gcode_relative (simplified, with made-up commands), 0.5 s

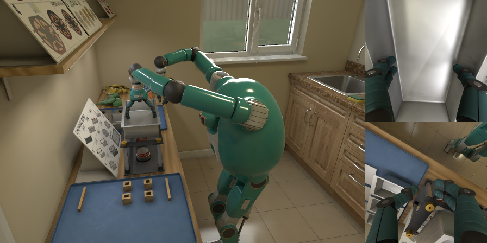R 360 -340 202, 0 1 -100, -52 85 0, 31, tips 0 -24 145, 12 24 146, -12 23 146. L 491 -104 219, -1 0 -100, 100 1 -1, 117, tips 0 65 146, 12 -69 147, -12 -69 147. Base. Camera 456 1148 775, -13 -89 -43, -99 15 -1

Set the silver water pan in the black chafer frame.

T1 G91 G1 X0.0 Y0.0 Z0.0 A0.0 B0.0 C0.0 S31.0
T2 G91 G1 X3.0 Y0.5 Z-7.6 A0.0 B0.0 C0.0 S126.1
